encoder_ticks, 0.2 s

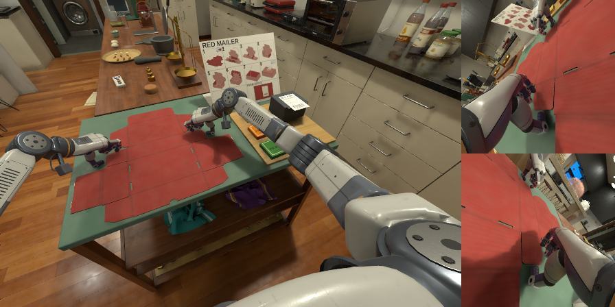R joints 59 27 -46 58 84 -58 -57, 727 -159 783, 24 11 -96, 41 89 21, 30, tips 15 15 107, 16 78 107, 6 43 74, -10 40 66, -21 39 60. L joints 61 31 -52 58 91 -55 -59, 725 181 783, 25 -11 -96, -42 88 -21, 30, tips 16 -16 107, 16 -78 107, 6 -43 74, -10 -40 66, -21 -39 60. Torso joints 576. Base. Camera 122 -33 1288, 63 -28 -72, -40 -91 0
2716,2350,1525,2707,3006,1392,1394,30,15,15,107,16,78,107,6,43,74,-10,40,66,-21,39,60,2738,2399,1455,2713,3083,1424,1381,30,16,-16,107,16,-78,107,6,-43,74,-10,-40,66,-21,-39,60,576,0,0,2048

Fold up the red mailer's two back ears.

2716,2344,1522,2708,3000,1396,1402,30,16,16,107,16,78,107,6,43,75,-10,40,67,-21,39,60,2738,2392,1453,2714,3077,1428,1389,31,16,-16,107,16,-78,107,6,-43,74,-10,-40,65,-21,-39,60,576,0,0,2048
